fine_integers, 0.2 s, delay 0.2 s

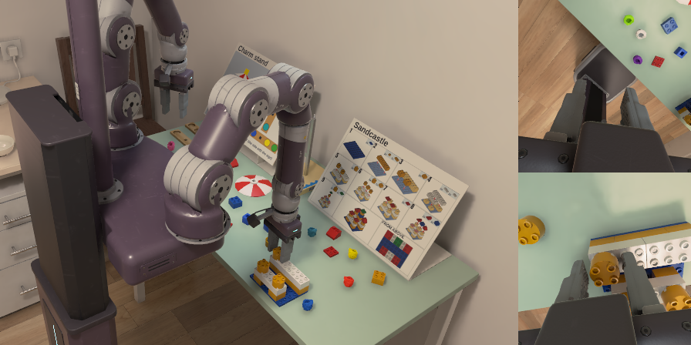R 362 -112 63, -1 0 -100, 0 -100 0, 42. L 275 283 324, 0 0 -100, 57 -82 0, 41. Base. Camera -396 -916 1057, 53 64 -56, 80 -60 7
36245,-11230,6299,31392,-15,-131,4162,27484,28279,32443,-29983,-9321,-90,4131,0,0,0

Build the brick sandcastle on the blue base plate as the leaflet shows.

37123,-9497,10252,31391,531,-113,4162,27428,28250,32470,-29978,-9315,-119,4131,9,-4,5
